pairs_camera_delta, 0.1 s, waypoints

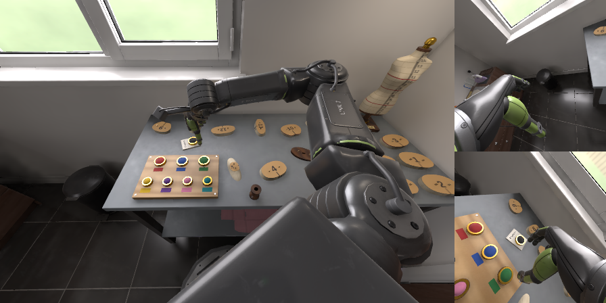R -116 -64 556, 0 65 76, -44 -68 59, 70, tips 15 4 124, 24 90 125, 7 90 125, -10 40 66, -22 39 59. L -572 95 130, 0 65 76, 57 62 -53, 96, tips 15 12 123, 21 -106 124, 4 -106 125, -13 -107 122, -28 -104 102. Base. Head -35 49. Camera 523, 0 -65 -76

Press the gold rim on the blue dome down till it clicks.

R: position x=+86 y=-36 z=+30 rotation rx=-0.4 ry=+0.1 rz=+0.3 grip=+1 thumb thumb_x=+0 thumb_y=+0 thumb_z=+0 index index_x=+0 index_y=+1 index_z=+0 middle middle_x=+0 middle_y=+0 middle_z=+0 ring ring_x=+0 ring_y=+0 ring_z=+0 little little_x=+0 little_y=+0 little_z=+0 | L: position x=-1 y=+0 z=+0 rotation rx=+0.0 ry=-0.1 rz=+0.1 | base forward=+0 left=+0 turn_left=+0.0 | head pan=+0.4 tilt=-0.1
